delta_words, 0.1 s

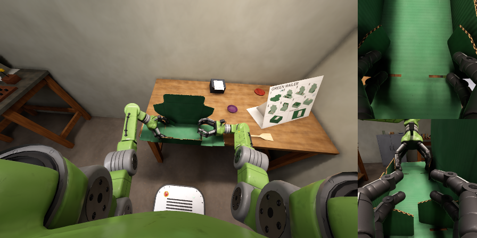R 136 665 394, -99 6 12, 12 0 99, 39, tips 18 -27 147, 18 27 147, -18 28 147, -18 -28 147. L -94 719 403, 64 76 -4, -7 0 -100, 104, tips 19 60 146, 18 -61 146, -18 -57 147, -18 56 147. Base. Camera 759, 0 82 57, 100 0 0

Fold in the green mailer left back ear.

R left 2 down 12 near 2 tipleft 1 open 1t500500500i500500500m500511501r500503499 L down 1 away 2 tipaway 0t500502500i500501500m500500500r500500500 B500500500
